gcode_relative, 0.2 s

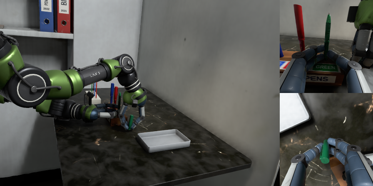R 595 56 787, -10 0 -100, -97 21 9, 4, tips 0 -12 146, 12 11 147, -12 6 146. L 564 142 814, 100 9 0, 9 -100 -1, 3, tips 0 9 144, 12 -11 147, -12 -11 146. Base. Camera 347 -709 1161, 33 90 -29, 94 -31 9

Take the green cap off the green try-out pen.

T1 G91 G1 X-0.8 Y0.0 Z-3.8 A0.0 B0.0 C0.0 S0.0
T2 G91 G1 X0.0 Y0.0 Z0.0 A0.0 B0.0 C0.0 S0.0
